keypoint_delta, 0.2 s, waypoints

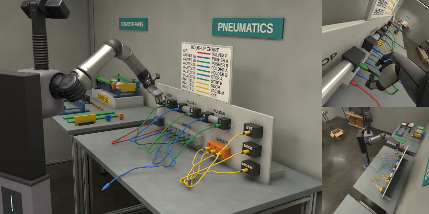R 10 440 1938, 30 94 16, 47 0 -88, 16, tips 13 20 90, 14 60 91, 6 37 60, -8 34 54. Base. Camera 1488, 0 23 97, 100 -1 0

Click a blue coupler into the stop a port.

R474480474509498497506498495t500500500i500500500m499499502r500500501
